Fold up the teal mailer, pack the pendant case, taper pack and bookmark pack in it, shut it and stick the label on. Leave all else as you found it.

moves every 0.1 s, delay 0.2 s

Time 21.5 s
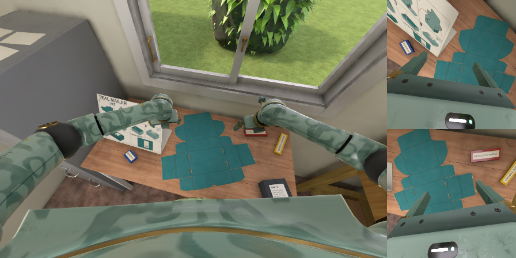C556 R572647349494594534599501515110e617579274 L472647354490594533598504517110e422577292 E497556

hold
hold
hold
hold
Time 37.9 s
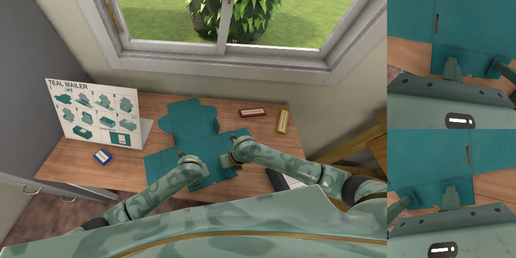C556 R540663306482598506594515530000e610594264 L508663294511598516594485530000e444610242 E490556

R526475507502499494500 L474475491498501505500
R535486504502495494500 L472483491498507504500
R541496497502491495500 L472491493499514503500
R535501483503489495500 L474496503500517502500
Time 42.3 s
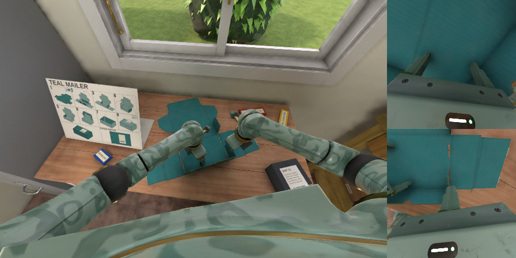C556 R550645322496599514584496553000e612587276 L509665322508600505554500416095e453595272 E490556

R502490489499502500500
R493479512500504500500
R487483532500504501500
R485495544500504501500
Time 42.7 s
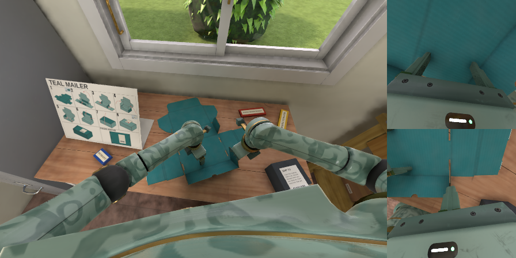C556 R552641313496599514585496552000e618584271 L509665322508600505554500416095e452595272 E490556

R485501549501504501500
R485502550501505501500
R485503551501505501500
R485503550501504501500
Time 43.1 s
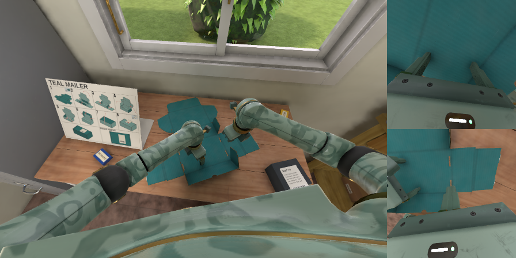C556 R546639331495599515588497547000e610586281 L509665322508600505554500416095e452595272 E490556

R485503550501504501500
R485503550502504501500
R485503550502505501500
R486505550502505502500
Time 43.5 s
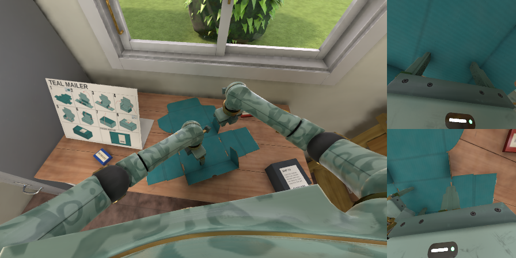C556 R539639352495599516591498541000e596587292 L509665322508600505554500416095e452595272 E490556

R487511547502504502500
R488519541502504501500
R493533526502504501500
R499542509502504501500
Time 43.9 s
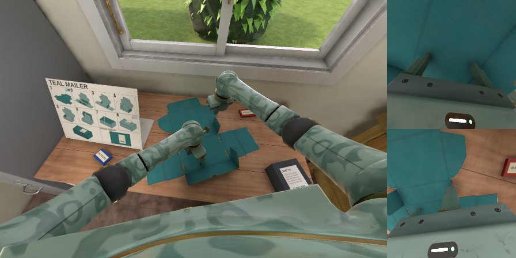C556 R533643372494598518594500535000e579584302 L509665322508600505554500416095e452595272 E490556

R504528495
R506506487
R507491484502501500500
R507486484502501501500
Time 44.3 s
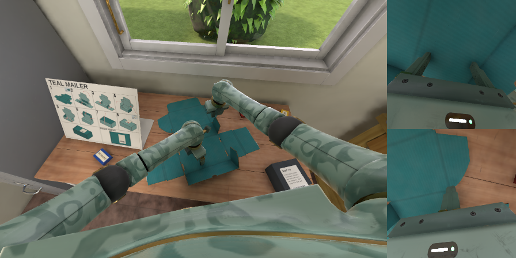C556 R532654374494598520595500531000e570584303 L509665322508600505554500416095e453595272 E490556

R509486480501500501500
R510488475501500500500
R511494470501500500500
R512500467501500500500
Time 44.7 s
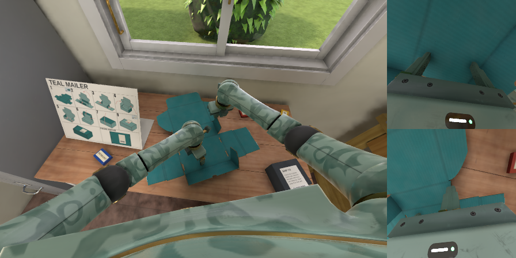C556 R535646367492597524595500530000e582588298 L509665322508600505554500416095e453595272 E490556

R513506466501500500500
R513511466500500500500
R512516469500500500500
R509520475500500501500
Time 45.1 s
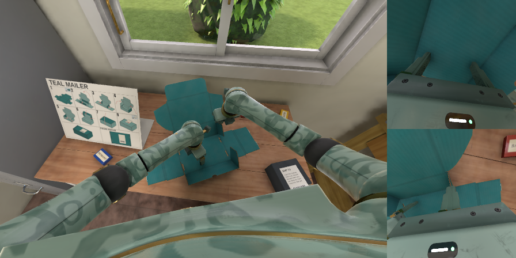C556 R539643354491595529595499530000e594590289 L509665322509600505554500416095e453595272 E490556

R506519485
R503518494
R502516500
R502517501
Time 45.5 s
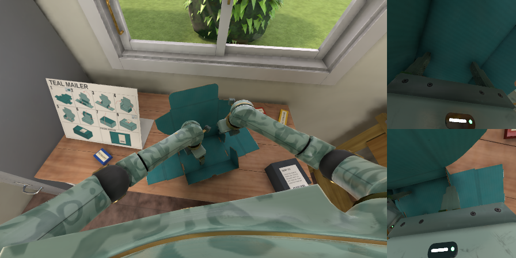C556 R542646344490595530595500530000e602592282 L509665323509599505554500416095e452595273 E490556

hold
R501516504499500499500
hold
hold
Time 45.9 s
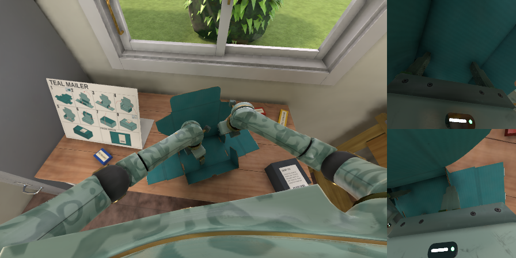C556 R542647344490595531595500530000e603592281 L509665323509599505554500416095e453595273 E490556

L497494496497503500500
L493474493497506501500
R500501502500500500510 L500502502500500500500
R500497499500500500505 L503518503
